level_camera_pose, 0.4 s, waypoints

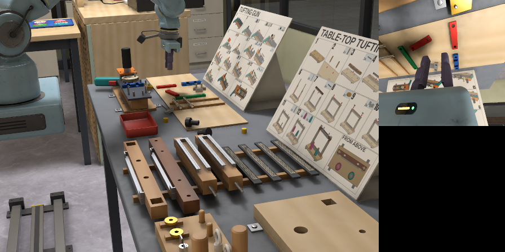R -87 374 1699, -8 100 -2, -26 0 97, 24. Base. Camera 1218, -1 33 94, 100 4 0
R478593675492600498474500597024 B500500500

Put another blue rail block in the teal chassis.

R492600689499600500474500597024
